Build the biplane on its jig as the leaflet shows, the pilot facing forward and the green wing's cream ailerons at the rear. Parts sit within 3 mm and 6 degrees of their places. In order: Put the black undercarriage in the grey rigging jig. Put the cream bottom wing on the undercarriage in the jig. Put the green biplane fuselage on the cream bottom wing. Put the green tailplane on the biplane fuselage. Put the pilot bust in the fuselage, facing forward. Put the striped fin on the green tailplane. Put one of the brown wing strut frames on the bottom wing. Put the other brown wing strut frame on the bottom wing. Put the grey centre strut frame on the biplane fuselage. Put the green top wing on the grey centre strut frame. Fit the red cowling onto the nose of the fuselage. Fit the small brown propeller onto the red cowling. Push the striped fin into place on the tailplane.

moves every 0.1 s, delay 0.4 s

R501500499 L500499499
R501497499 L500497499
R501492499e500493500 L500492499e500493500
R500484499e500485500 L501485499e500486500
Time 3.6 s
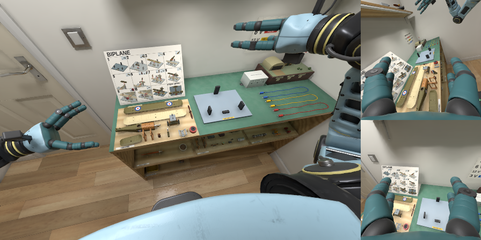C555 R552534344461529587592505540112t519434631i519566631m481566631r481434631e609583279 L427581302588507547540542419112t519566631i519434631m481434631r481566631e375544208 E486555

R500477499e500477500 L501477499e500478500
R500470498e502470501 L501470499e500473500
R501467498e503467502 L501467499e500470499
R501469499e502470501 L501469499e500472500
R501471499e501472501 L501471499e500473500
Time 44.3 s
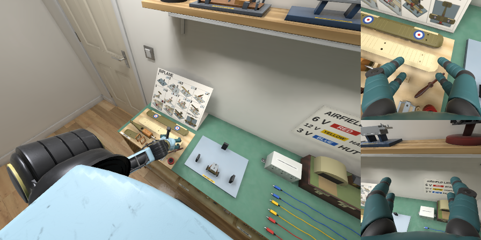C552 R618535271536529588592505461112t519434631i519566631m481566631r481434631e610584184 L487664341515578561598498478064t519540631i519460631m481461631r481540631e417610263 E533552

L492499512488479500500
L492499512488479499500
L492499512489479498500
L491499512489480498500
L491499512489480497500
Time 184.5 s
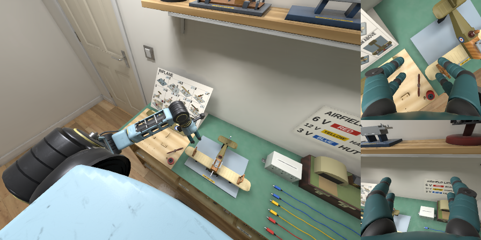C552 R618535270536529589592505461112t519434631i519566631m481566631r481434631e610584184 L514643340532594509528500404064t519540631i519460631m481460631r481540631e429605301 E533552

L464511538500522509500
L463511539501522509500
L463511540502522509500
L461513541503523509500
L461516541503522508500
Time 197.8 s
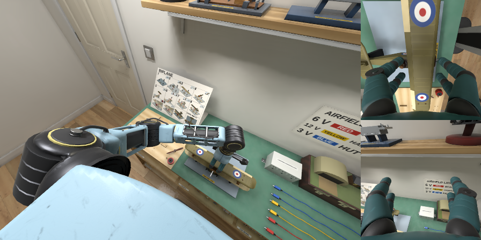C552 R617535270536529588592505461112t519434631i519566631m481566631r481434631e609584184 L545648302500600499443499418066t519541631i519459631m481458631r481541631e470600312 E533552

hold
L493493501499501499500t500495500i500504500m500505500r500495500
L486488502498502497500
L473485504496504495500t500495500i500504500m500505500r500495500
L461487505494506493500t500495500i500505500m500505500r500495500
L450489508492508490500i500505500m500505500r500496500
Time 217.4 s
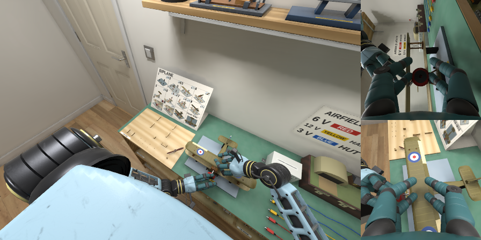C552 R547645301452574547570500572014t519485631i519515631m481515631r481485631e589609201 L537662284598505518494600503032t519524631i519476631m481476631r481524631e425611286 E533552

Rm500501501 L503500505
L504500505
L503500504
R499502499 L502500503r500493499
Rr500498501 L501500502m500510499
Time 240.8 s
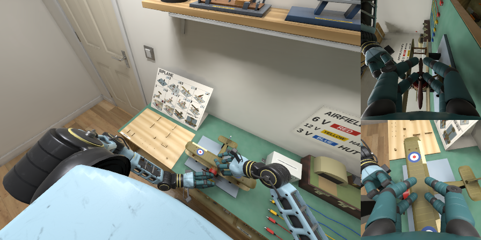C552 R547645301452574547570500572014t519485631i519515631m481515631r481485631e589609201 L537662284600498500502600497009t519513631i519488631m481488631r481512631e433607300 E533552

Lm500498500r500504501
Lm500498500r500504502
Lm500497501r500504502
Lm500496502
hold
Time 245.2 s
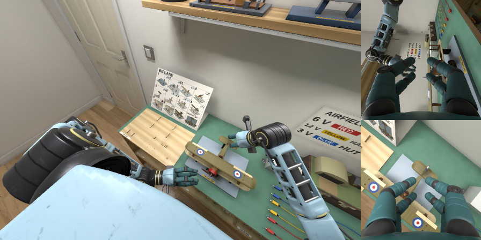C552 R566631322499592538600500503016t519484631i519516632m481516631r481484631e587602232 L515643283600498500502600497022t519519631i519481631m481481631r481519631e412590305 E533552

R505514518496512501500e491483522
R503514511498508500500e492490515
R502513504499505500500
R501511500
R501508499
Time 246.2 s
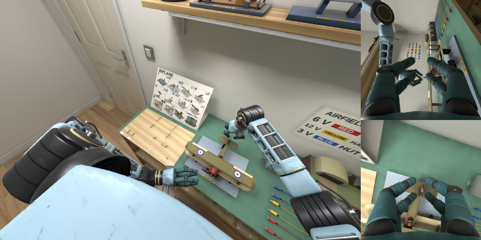C552 R569642337508597524596499471016t519484631i519516632m481516631r481484631e582591249 L515643283600498500502600497022t519519631i519481631m481481631r481519631e412590305 E533552

hold
hold
R501500498
hold
R501499497
R501499498
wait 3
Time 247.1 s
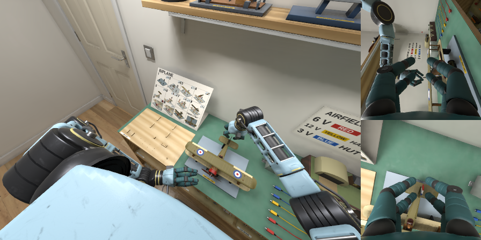C552 R570643337508597525596499471016t519484631i519516632m481516631r481484631e582591248 L515643283600498500502600497022t519519631i519481631m481481631r481519631e412590304 E533552

R500506498
R501512498500501501500
R501516498
R500514499
R500509499
hold
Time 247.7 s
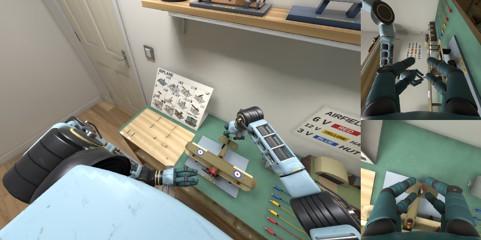C552 R570645337508597524596499471016t519484631i519516632m481516631r481484631e582592248 L515643283600498500502600497022t519519631i519481631m481481631r481519631e412590304 E533552

hold
hold
R501499498t500505500i500494500m500494500r500506500
hold
Rt500505500i500494500m500494500r500506500
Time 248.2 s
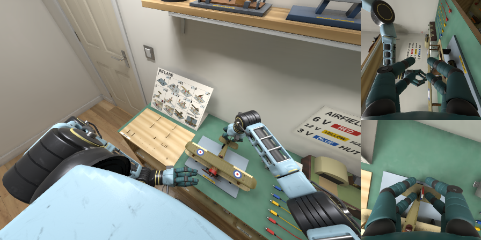C552 R570649337508597524595500470016t519484631i519516632m481516631r481484631e581592248 L515643283600498500502600497022t519519631i519481631m481481631r481519631e412590304 E533552

Rt500505500i500494500m500494500r500506500
Rt500505500i500494500m500494500r500506500
Rt500505500i500495500m500494500r500506500
Rt500501500i500498499m500497499r500503499
Rt500503498i500494496m500493496r500508496
Rt500502498i500495497m500494496r500507496
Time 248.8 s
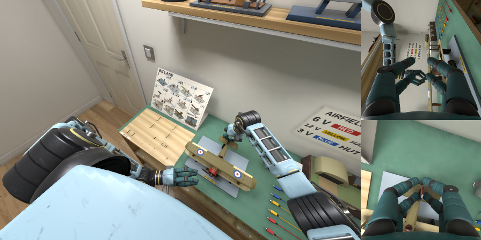C552 R570649337508597524595500470002t519491631i519509632m481509632r481491632e581592248 L515643283600498500502600497022t519519631i519481631m481481631r481519631e412590304 E533552

R500499499m500494497
R499499500r500506497
R498499500
R497499500
R498499500
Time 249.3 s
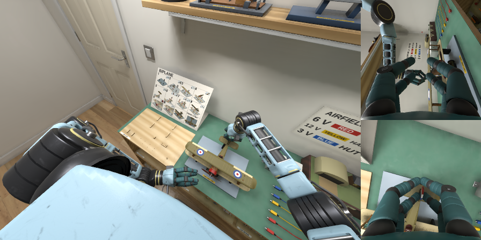C552 R570649337508597524595500470000t519493630i519506631m481508631r481492632e581592248 L515643283600498500502600497022t519519631i519481631m481481631r481519631e412590304 E533552

hold
hold
hold
Rt500501500i500497499m500496498r500505498
Rt500497500i500503500m500501499r500499499
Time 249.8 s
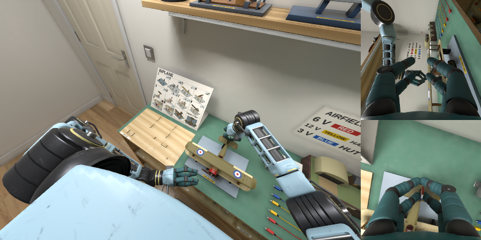C552 R569649337508597524595500470000t519493630i519506631m481508631r481492631e581592249 L515643283600498500502600497022t519519631i519481631m481481631r481519631e412590304 E533552

Rt500492501i500509501m500507500r500493500
Rt500492501i500510501m500508500r500492500
Ri500508500m500507500r500493500
hold
hold
hold
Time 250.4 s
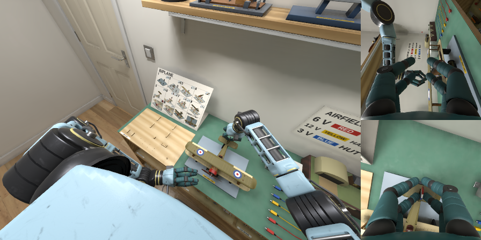C552 R569649337508597524595500470010t519486631i519512631m481513631r481487631e581592249 L515643283600498500502600497022t519519631i519481631m481481631r481519631e412590304 E533552

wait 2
R500496498
R500493498
R500487499
R500483499
R500481499
R501481498
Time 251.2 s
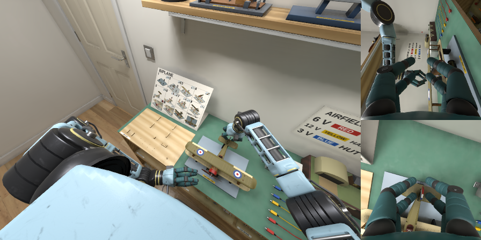C552 R569648337508597525595500470016t519484632i519516631m481517631r481483631e581592249 L515643283600498500502600497022t519519631i519481631m481481631r481519631e412590304 E533552

R501485498
R501490498
hold
R500498499
hold
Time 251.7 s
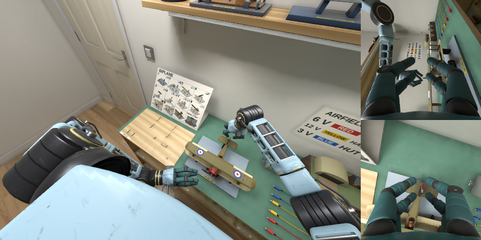C552 R569641337508597525595500470016t519484632i519516631m481517631r481483631e583590249 L515643283600498500502600497022t519519631i519481631m481481631r481519631e412590304 E533552

hold
hold
R500494498
R501488498
R502479496
R505473492
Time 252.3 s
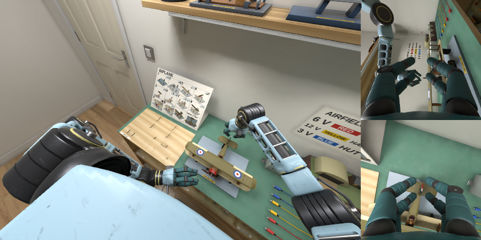C552 R569640337508597524595500470016t519484632i519516631m481517631r481483631e583590249 L515643283600498500502600497022t519519631i519481631m481481631r481519631e412590304 E533552

R511467484
R517465477
R519465473
R519468473
R517472476
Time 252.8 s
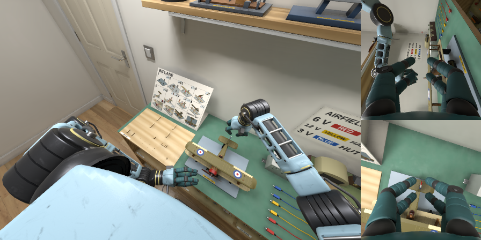C552 R571631335508597525595500470016t519484632i519516631m481517631r481483631e587588248 L515643283600498500502600497022t519519631i519481631m481481631r481519631e412590304 E533552

R515476480
R511482484
R508487488
R505492492
hold
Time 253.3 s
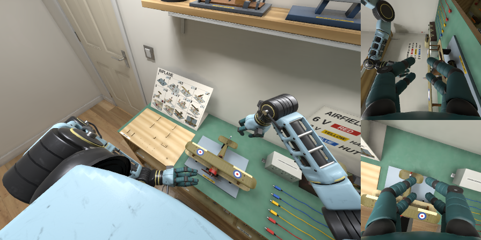C552 R578618325508596525595500470016t519484632i519516631m481517631r481483631e596586241 L515643283600498500502600497022t519519631i519481631m481481631r481519631e411590305 E533552

hold
hold
hold
hold
hold
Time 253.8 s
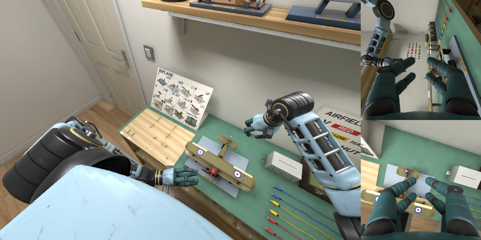C552 R580615322508597525595500470016t519484632i519516631m481517631r481483631e598585239 L515643283600498500502600497022t519519631i519481631m481481631r481519631e411590305 E533552

hold
hold
hold
hold
hold
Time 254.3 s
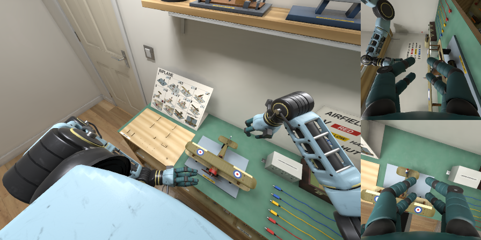C552 R580615322508597524595500470016t519484632i519516631m481517631r481483631e598585239 L515643283600498500502600497022t519519631i519481631m481481631r481519631e411590305 E533552

hold
hold
hold
hold
hold
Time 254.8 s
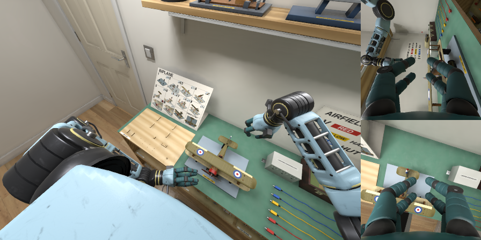C552 R580615322508597524595500470016t519484632i519516631m481517631r481483631e598585239 L515643283600498500502600497022t519519631i519481631m481481631r481519631e411590305 E533552

done
